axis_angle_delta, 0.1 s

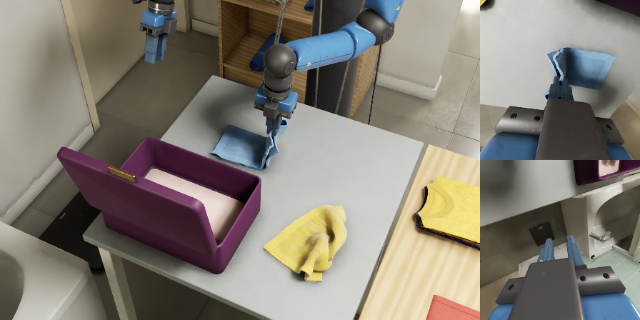R 437 -305 212, 38 0 -93, 93 0 38, 28. L 437 56 120, 1 -3 -100, 12 -99 3, 4. Base. Camera 1448 541 1225, -58 -34 -74, -50 87 0

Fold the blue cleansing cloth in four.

right position: 0.0 0.0 0.0
left position: 0.1 -2.2 0.3; rotation: 0.97 0.25 0.00 2.1; gripper: 0.4
base: 0.0 0.0 0.0
